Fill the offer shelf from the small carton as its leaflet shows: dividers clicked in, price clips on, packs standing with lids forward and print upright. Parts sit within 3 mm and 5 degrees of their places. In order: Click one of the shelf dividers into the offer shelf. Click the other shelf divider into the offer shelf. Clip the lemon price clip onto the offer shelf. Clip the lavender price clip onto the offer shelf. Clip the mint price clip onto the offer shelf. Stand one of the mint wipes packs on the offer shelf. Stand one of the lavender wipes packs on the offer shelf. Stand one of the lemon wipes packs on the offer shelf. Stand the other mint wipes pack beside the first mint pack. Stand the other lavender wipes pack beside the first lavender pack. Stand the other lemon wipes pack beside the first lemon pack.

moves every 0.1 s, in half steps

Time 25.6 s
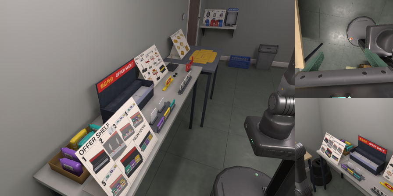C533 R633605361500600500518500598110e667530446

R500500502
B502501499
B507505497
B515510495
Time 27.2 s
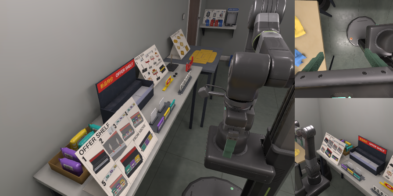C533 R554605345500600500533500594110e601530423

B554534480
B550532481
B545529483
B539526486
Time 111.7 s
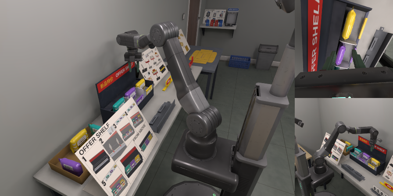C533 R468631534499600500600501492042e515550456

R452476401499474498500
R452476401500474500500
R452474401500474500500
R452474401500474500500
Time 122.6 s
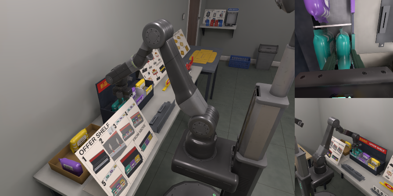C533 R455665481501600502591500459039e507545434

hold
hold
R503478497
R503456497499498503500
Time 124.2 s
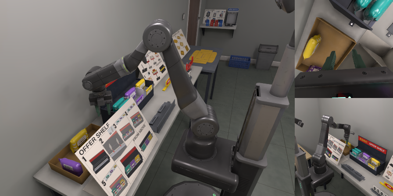C533 R433651443500600501598500522043e505543414

R454500415498462501500
R454500417498464501500
R454502417498464501500
R454500415500462500500
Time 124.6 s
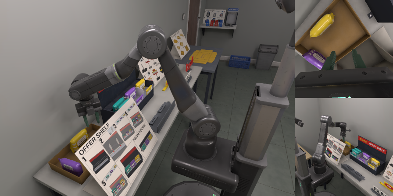C533 R421652422500600500586500551043e499546407

R454500415500462500500
R454500417498464501500
R454502417498464501500
R453502418499462503500
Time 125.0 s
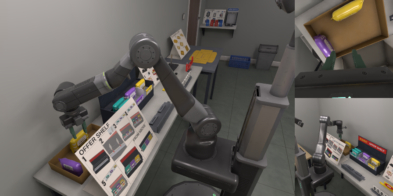C533 R410652403500600500568500573043e493551399

R455512419501462502500
R458524426500464500500
R468538444498470501500
R481546465498474501500
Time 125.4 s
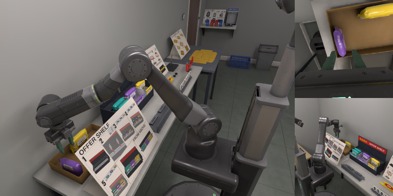C533 R401658387500600500546500589043e485559391

R493538483498480501500
R500526494500488500500
R503512501
hold
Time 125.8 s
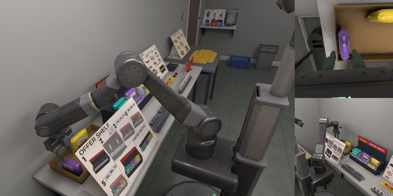C533 R400664385500600500537499593043e482562389

hold
R503498501
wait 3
R503498503
hold
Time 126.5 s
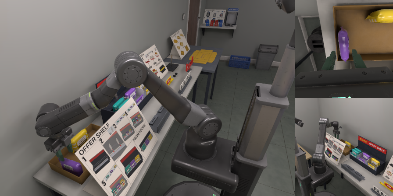C533 R400664385500600500537500593043e482562389

hold
hold
R504518500498500501500
R504538500
R503552501
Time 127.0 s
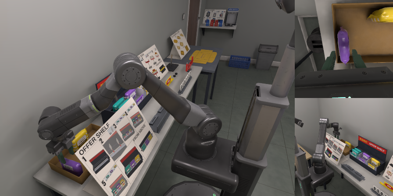C533 R400670385500600500537500593043e480564389

R503554501
R504548500
R504538500
R503524501
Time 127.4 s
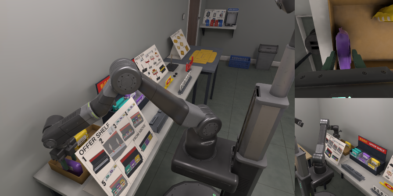C533 R400679385500600500537500593043e477568388

R503516501
hold
hold
R503498501501500502484
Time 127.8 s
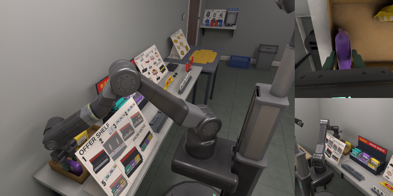C533 R400682385500600500537500593043e476569387

R503498501
hold
hold
hold
